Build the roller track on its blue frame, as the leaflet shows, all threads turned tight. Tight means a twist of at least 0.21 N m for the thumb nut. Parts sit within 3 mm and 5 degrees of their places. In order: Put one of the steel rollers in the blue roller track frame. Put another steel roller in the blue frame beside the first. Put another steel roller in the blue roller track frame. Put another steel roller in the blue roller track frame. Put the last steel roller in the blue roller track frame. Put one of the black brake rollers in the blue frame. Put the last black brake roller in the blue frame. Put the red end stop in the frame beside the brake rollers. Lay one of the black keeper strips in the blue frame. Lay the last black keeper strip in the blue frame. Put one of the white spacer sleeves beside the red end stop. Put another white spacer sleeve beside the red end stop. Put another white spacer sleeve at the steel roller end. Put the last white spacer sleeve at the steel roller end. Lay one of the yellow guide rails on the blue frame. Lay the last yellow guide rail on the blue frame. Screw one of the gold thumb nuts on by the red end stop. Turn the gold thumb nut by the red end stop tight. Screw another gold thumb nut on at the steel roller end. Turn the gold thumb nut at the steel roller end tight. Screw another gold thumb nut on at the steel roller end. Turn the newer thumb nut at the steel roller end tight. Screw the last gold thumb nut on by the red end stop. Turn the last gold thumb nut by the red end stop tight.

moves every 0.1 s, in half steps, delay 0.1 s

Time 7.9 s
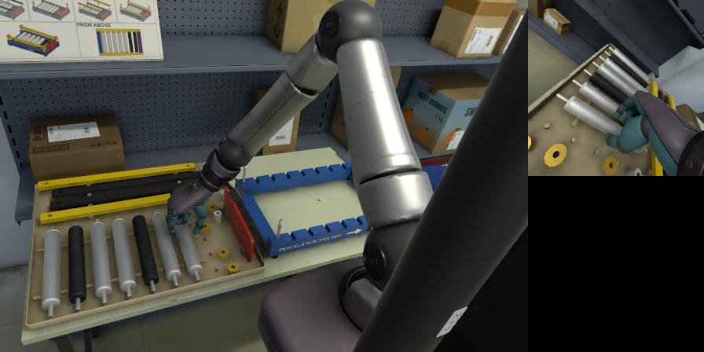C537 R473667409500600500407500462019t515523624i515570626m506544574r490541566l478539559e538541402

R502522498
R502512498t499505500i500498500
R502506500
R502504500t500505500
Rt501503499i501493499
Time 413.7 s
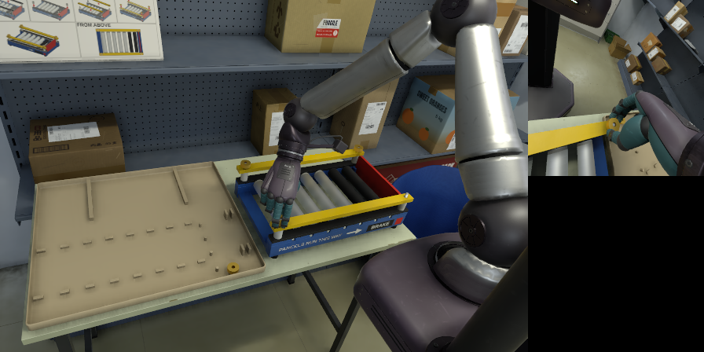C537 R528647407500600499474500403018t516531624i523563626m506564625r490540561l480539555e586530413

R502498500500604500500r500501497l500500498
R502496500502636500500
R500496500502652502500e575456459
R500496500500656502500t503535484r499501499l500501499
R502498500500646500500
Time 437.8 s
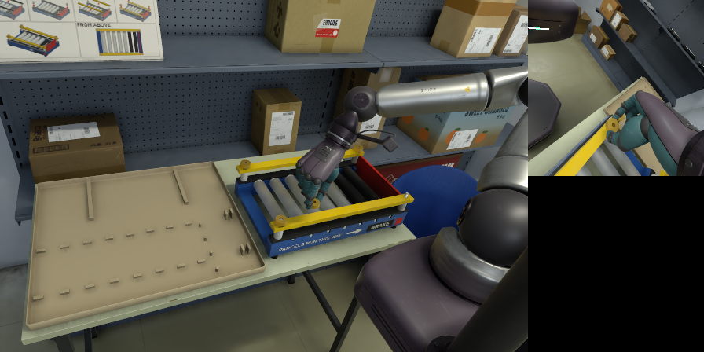C537 R544635410499600500429500429011t515528624i516564626m507545563r490543556l478542551e644556419

R618496550500444498500
R618498550498444500500
R618500550498444500500
R618504550498444498500
R620506552500446498500e524518485
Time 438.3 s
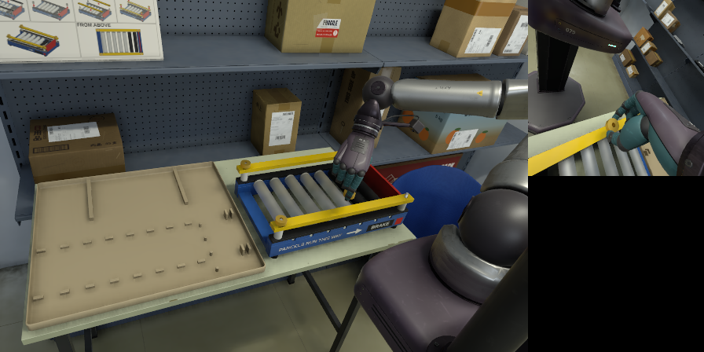C537 R567634420499600500459500409011t515528624i516564626m507545563r490543556l478542551e654563415

R618508550500446498500e522518487
R620510552500446498500e520518489
R618512552498444498500e516510490
R618514552498444498500e504480488
R616516550498444498500e490448486
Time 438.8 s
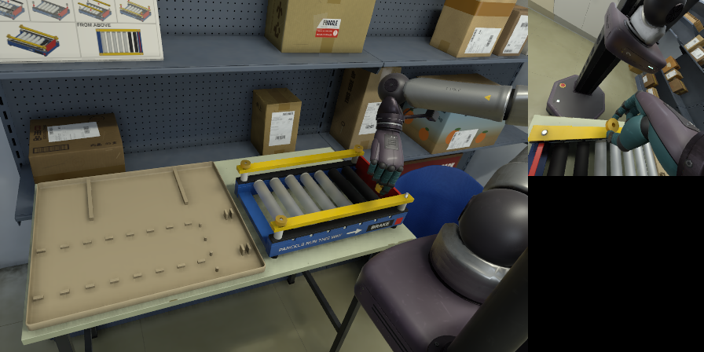C537 R592635432499600500497500400011t515528624i516564626m507545563r490543556l478542551e659566411

R612516549500446498500e480428485
R606516546500450498500e480436487
R587516537500460498500e479450491
R567516528500470498500e481460495
R540518516500480498500e484474500
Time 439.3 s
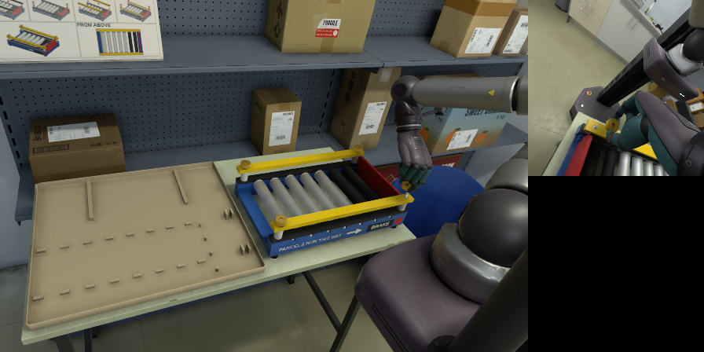C537 R612639441500600500529500404011t515528624i516564626m507545563r490543556l478542551e658556408

R519518507
R506516501
hold
hold
R500500498
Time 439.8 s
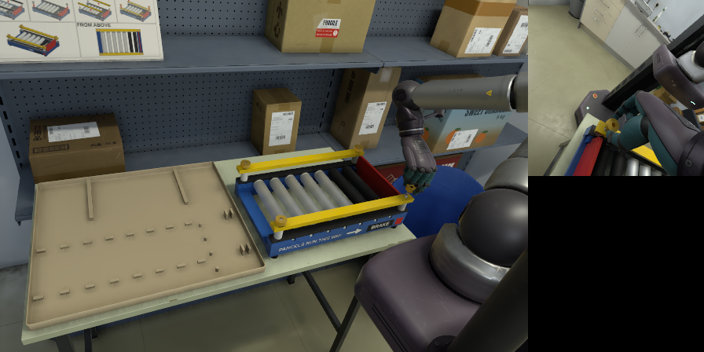C537 R616642443500600500536500407011t515528624i516564626m507545563r490543556l478542551e655553409

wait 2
Rt503515496i502485495
R498502500
R496504499
R496506499
R496506499
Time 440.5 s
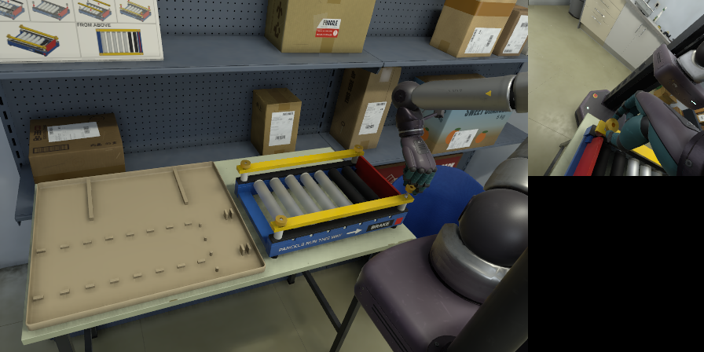C537 R616642443500600500536500407011t516528624i515563626m507545563r490543556l478542551e655554409

R498508500
R498510500
R498512498
R498512498
R498514498500500502500
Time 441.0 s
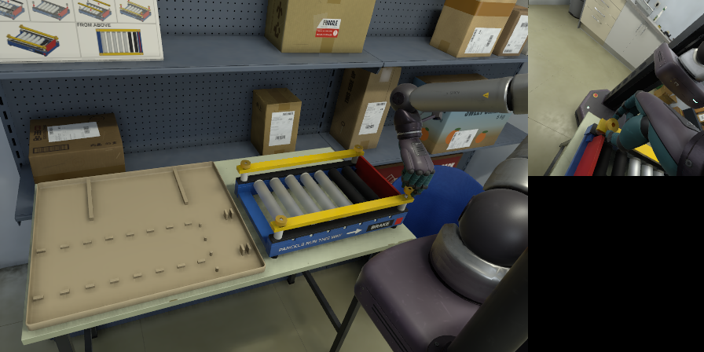C537 R615644443500600500536500407011t516528624i515563626m507545563r490543556l478542551e655555410

R500512498
hold
hold
R500500498500544500500
R500500498500590500500
